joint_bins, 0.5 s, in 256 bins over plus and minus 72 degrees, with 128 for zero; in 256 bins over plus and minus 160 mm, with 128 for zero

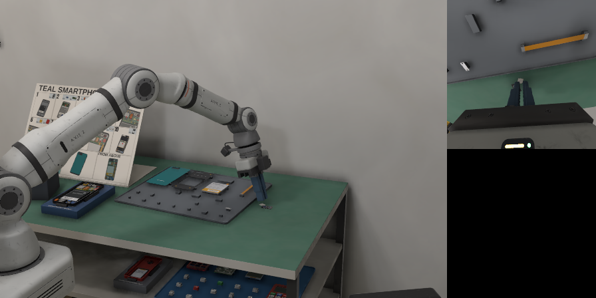R joints 27 57 62 -20 57 82, 668 -386 826, -5 -30 -95, 99 -16 0, 6. Torso joints 432. Base. Camera -952 -996 1539, 87 39 -31, 41 -91 -1

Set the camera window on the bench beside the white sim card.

128 129 130 126 124 128 19 128 128 128 128
